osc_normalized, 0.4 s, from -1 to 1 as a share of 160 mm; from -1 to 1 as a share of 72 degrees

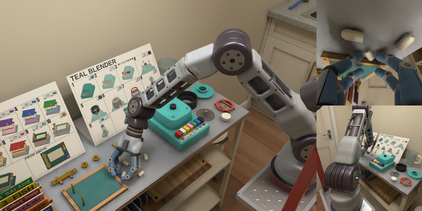R 728 485 26, -21 57 -80, -94 -35 0, 24, tips 19 -20 147, 18 20 147, -18 20 146, -18 -20 147. Base. Camera 139 881 924, 56 -54 -63, -68 -73 2

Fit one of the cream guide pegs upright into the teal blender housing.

[0.000, 0.000, 0.000, 0.000, 0.000, 0.000, 0.80, 0.000, 0.038, 0.000, 0.000, -0.035, 0.001, 0.000, -0.035, 0.002, 0.000, 0.036, 0.002, 0.000, 0.000, 0.000]
